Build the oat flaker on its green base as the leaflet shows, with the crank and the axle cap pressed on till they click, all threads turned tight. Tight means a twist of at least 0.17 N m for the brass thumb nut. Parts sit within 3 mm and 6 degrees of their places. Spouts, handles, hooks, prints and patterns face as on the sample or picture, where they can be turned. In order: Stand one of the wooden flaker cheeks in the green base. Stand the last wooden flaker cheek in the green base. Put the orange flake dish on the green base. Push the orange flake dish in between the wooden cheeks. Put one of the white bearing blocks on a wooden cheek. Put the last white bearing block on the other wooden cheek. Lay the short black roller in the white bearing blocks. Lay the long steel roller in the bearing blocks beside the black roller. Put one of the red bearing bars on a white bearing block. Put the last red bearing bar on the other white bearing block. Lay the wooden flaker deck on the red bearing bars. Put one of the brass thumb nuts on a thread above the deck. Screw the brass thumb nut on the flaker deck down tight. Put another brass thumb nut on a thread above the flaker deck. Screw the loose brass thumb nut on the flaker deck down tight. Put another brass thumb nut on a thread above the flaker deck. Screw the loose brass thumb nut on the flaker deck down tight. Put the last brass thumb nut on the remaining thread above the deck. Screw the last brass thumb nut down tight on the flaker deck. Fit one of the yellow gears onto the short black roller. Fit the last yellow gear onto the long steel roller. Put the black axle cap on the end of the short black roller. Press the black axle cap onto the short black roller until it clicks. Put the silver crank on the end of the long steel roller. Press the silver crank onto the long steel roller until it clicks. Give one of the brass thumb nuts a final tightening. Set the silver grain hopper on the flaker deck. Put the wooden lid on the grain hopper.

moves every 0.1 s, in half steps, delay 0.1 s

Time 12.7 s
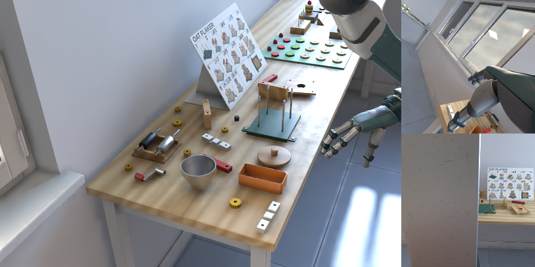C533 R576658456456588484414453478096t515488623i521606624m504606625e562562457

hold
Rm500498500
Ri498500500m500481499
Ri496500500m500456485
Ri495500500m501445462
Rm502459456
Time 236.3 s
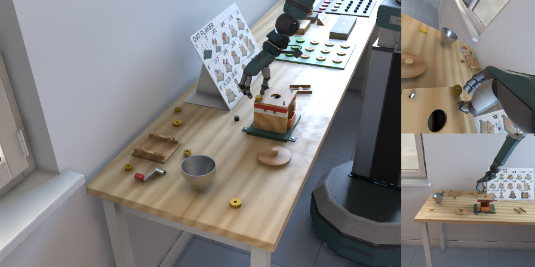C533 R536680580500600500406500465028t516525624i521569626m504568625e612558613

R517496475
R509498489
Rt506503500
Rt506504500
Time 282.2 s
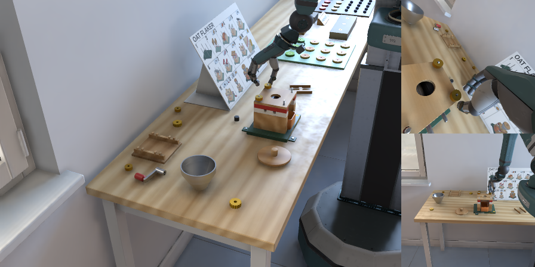C533 R546681600500600500400500504028t515525624i521568625m504568625e599543601

R493498445499488502500t506502501
R519500456499490502500t508507500
R553502477500494500500t506509499
R544500514500504500500t501503499
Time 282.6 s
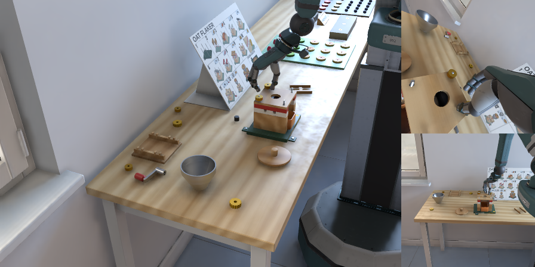C533 R548681590500600500400500495031t515523625i521569625m504569625e599543596

R511498546500514500500t499500500
R501502564500518500500
R509502567501518498500m499492498
R483500545t499499500m500495499
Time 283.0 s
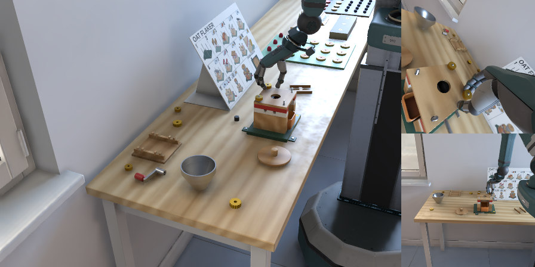C533 R552681596499600500400499501032t516526624i522573626m504572626e600542599

R452500517i499493499m500499500
R458500482500494500500i500498500
R487500458500488500500
R497498446500486500500
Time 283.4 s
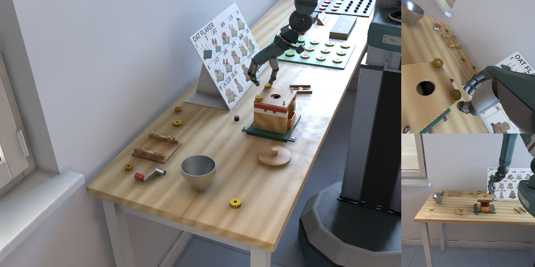C533 R546681600500600500400500504029t515525624i521568625m504568625e599543601

R493500445499488502500t508501501
R505500463499492502500t510506500
R526500485502494501500t507510499
R527500503510484502500t501503500
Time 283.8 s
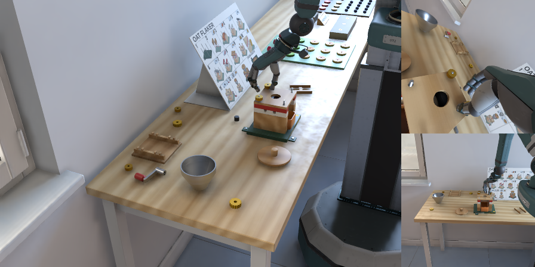C533 R546681590500600500400500495031t515522625i521568625m504568625e599543596

R513500510522472505500t499500500
R502502512528464505500t498499500
R499502513528464505500
R501502513528466505500
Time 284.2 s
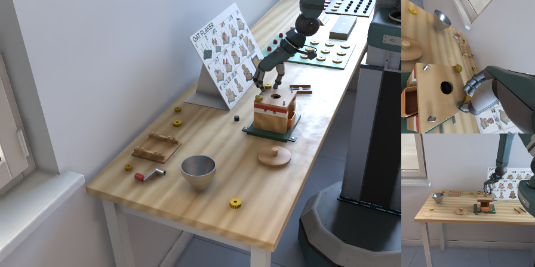C533 R550681592496599514403499477028t516525624i521568625m504568625e599543596

R502504512524470504500i500501500
R501504507514482502500
R502506505
hold
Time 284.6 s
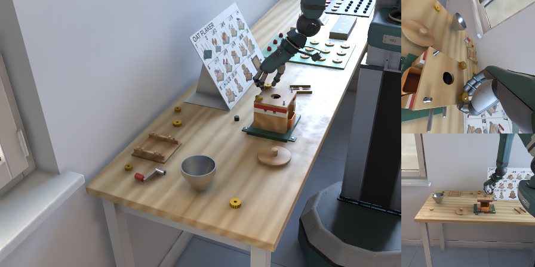C533 R550680594488595528409501458029t516525624i521569625m504568625e599543596

R500504504501500498500
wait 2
R502508505t500504500i500496500m500496500
hold
R502510505t500504500m500496500
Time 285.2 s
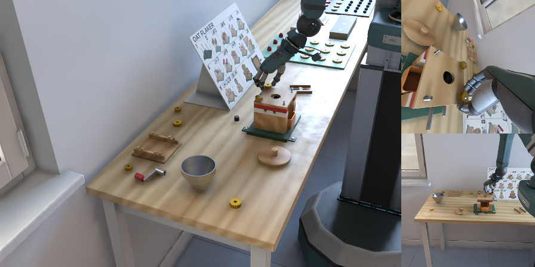C533 R549680594488595529410501457028t515526624i521569625m504568625e599543596

Rt500499500i500495500m500496500
Rm500496500
Ri500495500m500495500
Ri500494500m500495500
Ri500493500m500495500
Rm500501500
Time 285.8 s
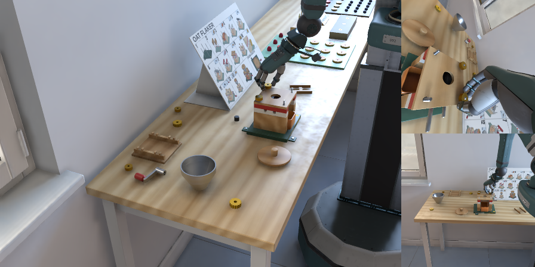C533 R549680594487595528410500457023t515524625i521566626m504559626e599543596

Ri500491499m500501500
Ri500490499
Ri500490499
Ri500490499
R505512509500502496500i500488499
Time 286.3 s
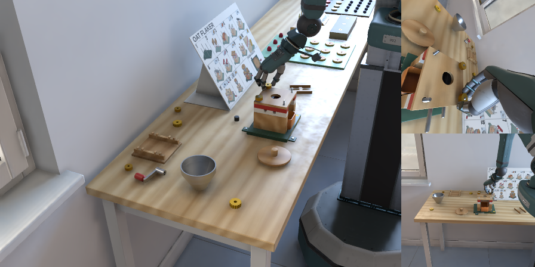C533 R549680594487595528410500457022t515524625i521562627m504560626e599543596

R503512508494508493500t500509498i500489496m500497498
R502512510489516491500t502525492i499480491m500492496
R502512510486522492500t504539484i499472485m501487494
R502510510484524491500t505542481i498470484m501488494
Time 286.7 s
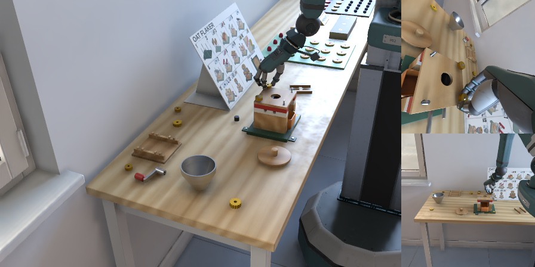C533 R549680594491597524407500464016t514526624i520558626m504557624e599543597

R502508512484526491500t507541481
R502508510483526493500
R502508510483526495500i497471485m500488495
R502506510484526496500
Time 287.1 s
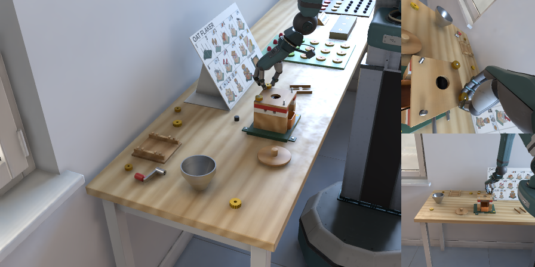C533 R549680595497599514402500480015t513528624i522557626m505557624e600542598

R502506510484526496500
R502506510484526497500
R502506510484526497500t511539482m500487494
R502506510483528499500
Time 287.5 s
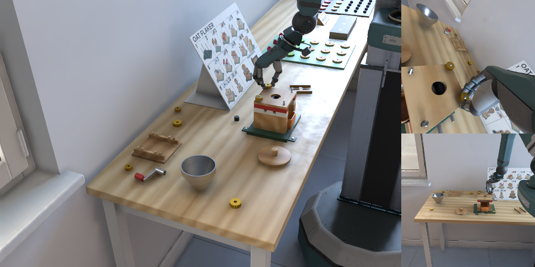C533 R549681595501600502400501497014t511528623i522558626m505558624e599542599

R505506509483528499500
R505506509482526501500
R505506509482526501500
R505506509482526501500t511539481i496470484
